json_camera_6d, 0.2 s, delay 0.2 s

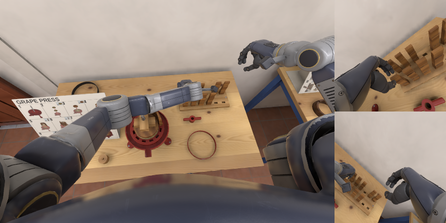R 300 -181 564, -5 26 96, -29 -93 24, 16, tips 15 31 124, 24 63 125, 6 62 125, -10 40 66, -22 39 59. L 108 -96 809, 0 42 91, 9 90 -42, 19, tips 15 -30 124, 24 -64 126, 6 -64 125, -10 -40 66, -22 -39 59. Base. Head -5 65. Camera 844, 0 -42 -91
{"right": {"position": [0.300, -0.181, 0.564], "rotation": [-0.957, 0.263, -0.124, -0.286, -0.928, 0.239], "gripper": 0.016, "thumb": [0.015, 0.031, 0.124], "index": [0.024, 0.063, 0.125], "middle": [0.006, 0.062, 0.125], "ring": [-0.010, 0.040, 0.066], "little": [-0.022, 0.039, 0.059]}, "left": {"position": [0.108, -0.096, 0.809], "rotation": [0.996, -0.080, 0.036, 0.088, 0.904, -0.418], "gripper": 0.019, "thumb": [0.015, -0.030, 0.124], "index": [0.024, -0.064, 0.126], "middle": [0.006, -0.064, 0.125], "ring": [-0.010, -0.040, 0.066], "little": [-0.022, -0.039, 0.059]}, "base": [0.000, 0.000, 0.000], "head": [-0.089, 1.135]}

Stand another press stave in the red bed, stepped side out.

{"right": {"position": [0.300, -0.181, 0.564], "rotation": [-0.957, 0.263, -0.124, -0.286, -0.928, 0.239], "gripper": 0.016, "thumb": [0.015, 0.032, 0.124], "index": [0.024, 0.062, 0.125], "middle": [0.006, 0.063, 0.125], "ring": [-0.010, 0.040, 0.066], "little": [-0.021, 0.040, 0.058]}, "left": {"position": [0.107, -0.090, 0.821], "rotation": [0.995, -0.086, 0.039, 0.095, 0.903, -0.418], "gripper": 0.011, "thumb": [0.015, -0.036, 0.123], "index": [0.024, -0.060, 0.124], "middle": [0.006, -0.061, 0.124], "ring": [-0.010, -0.041, 0.065], "little": [-0.022, -0.039, 0.059]}, "base": [0.000, 0.000, 0.000], "head": [-0.089, 1.135]}
